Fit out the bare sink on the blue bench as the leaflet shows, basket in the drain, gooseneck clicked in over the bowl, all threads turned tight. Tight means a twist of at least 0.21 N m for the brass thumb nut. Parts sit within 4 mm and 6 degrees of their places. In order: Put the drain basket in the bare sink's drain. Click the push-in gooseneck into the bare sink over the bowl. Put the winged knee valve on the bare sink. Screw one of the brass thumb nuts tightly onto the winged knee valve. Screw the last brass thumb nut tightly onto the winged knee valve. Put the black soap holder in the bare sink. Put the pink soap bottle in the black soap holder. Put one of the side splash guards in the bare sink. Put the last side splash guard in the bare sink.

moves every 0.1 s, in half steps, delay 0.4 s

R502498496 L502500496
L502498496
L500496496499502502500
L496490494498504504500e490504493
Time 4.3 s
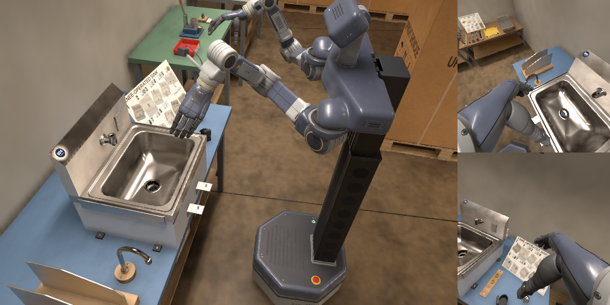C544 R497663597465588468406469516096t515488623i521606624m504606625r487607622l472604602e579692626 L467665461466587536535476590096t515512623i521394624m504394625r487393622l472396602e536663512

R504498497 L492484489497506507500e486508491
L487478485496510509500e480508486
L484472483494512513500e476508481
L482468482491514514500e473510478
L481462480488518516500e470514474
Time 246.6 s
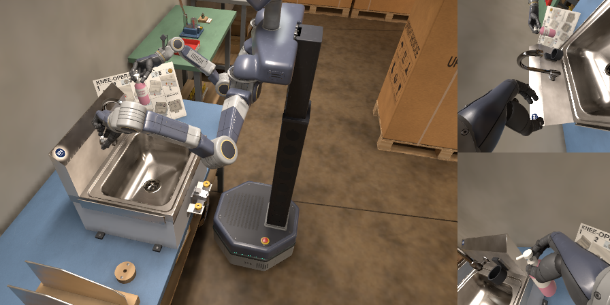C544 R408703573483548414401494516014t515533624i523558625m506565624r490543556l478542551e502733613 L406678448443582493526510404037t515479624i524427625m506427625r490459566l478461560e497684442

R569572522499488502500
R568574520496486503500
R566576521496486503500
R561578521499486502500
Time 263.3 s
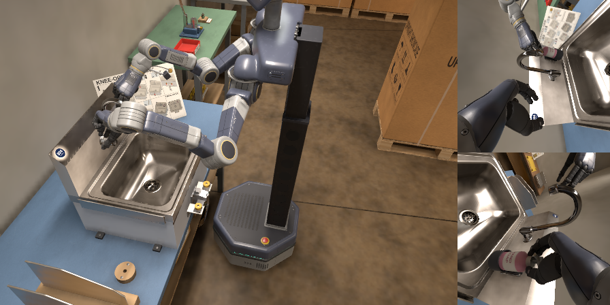C544 R401698522452587508477497403019t514529624i524563625m507562625r490543556l478542551e479695583 L406678448443582493526510404037t515479624i524427625m506427625r490459566l478461560e497684442

R515462501r500499504l501498506
R519448498r500499503l500499503
R521438497r500500502
R521442499l501499503
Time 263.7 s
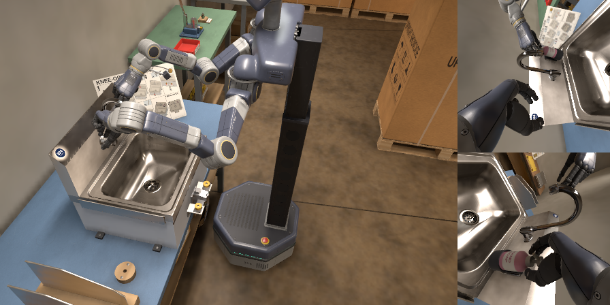C544 R401697522452587508477497403035t514521625i524572625m507571625r490542557l478541552e479695583 L406678448443582493526510404037t515479624i524427625m506427625r490459566l478461560e497684442

R518454500r500500502l501499504
R513474502r500500502l501499503e502484487
Rr500500502
Rr500500502l500500501
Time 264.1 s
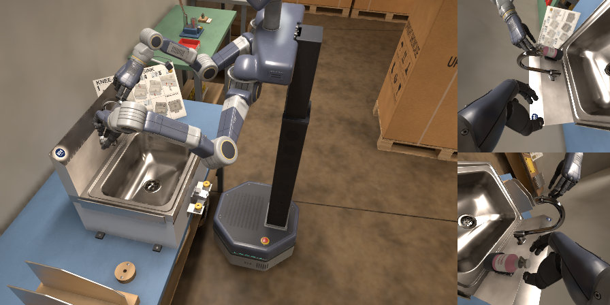C544 R405686521452587508477497403045t515516624i524577625m507577625r490541562l478540556e478690581 L406678448443582493526510404037t515479624i524427625m506427625r490459566l478461560e497684442

hold
hold
Rr500499501
R502500510497504501500t500502500i500499500m500499500
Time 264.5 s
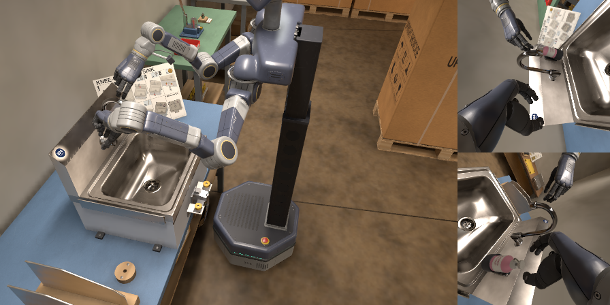C544 R406681521452587508477497403045t515516624i524577625m507577625r490541565l479538560e478687580 L406678448443582493526510404037t515479624i524427625m506427625r490459566l478461560e497684442

R500500522493510501500t500507499i499497499m500497499r500500499l500501499
R498500537487514500500t500504500i500497500m500497500r500500501
R496502549480520499500t500505500i500497500r500501500
R494502557476524499500t501511498i500494500m500494499r500500498l501500498
R494504564474526499500t500501500i500499500m500499500r500499500l501500501
R492506567475528497500t500508498i499496499m500495499r500500499l501500499
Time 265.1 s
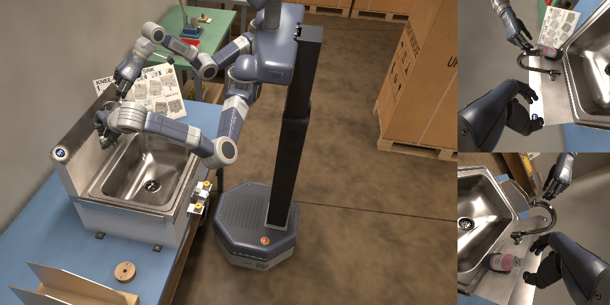C544 R406682523452587508474494404042t515518624i524576625m507576625r490540566l479539560e478689581 L406678448443582493526510404037t515479624i524427625m506427625r490459566l478461560e497684442

R491506569475528497500t499495501i500501500m500501501r500500502l500500501
R488508570475528497500
R488510570476526495500r500500501
R487510572476526495500
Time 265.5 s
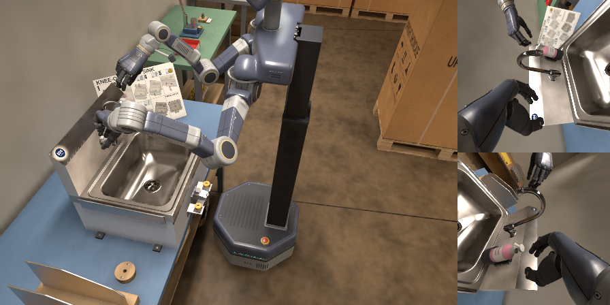C544 R404682535453588500458478412028t516527623i524571625m507571624r490540565l479539558e480699586 L406678449443582493526510404037t515479624i524427625m506427625r490459566l478461560e497684442

R487512573476528495500
R487514573476528495500t500499500
R487514573477528493500
R486516575477528493500
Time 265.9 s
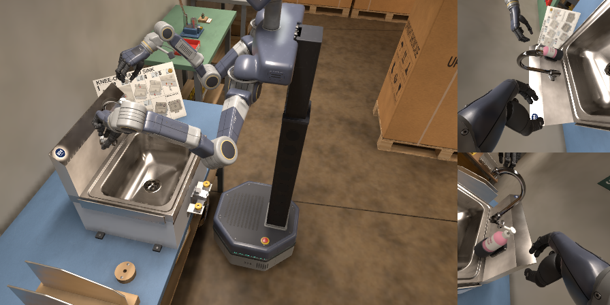C544 R401685550455589493440464429033t515523624i524571625m507572625r490540566l479539559e482708592 L406678448443582493526510404037t515479624i524427625m506427625r490459566l478461560e497684442

R486516575477528493500
R486518575478526491500
R485518573476526490500
R485518573476528490500e505506504
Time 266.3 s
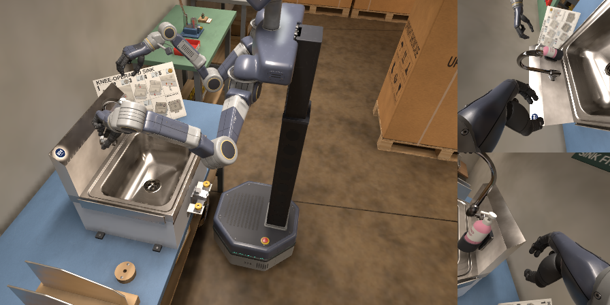C544 R398688566457589485425455452034t515522624i524571625m507572625r490540566l479539559e485714596 L406678448443582493526510404037t515479624i524427625m506427625r490459566l478461560e497684442

R485520573478528491500e503504504
R484522570478526490500
R484522570477526489500
R484522570477528489500
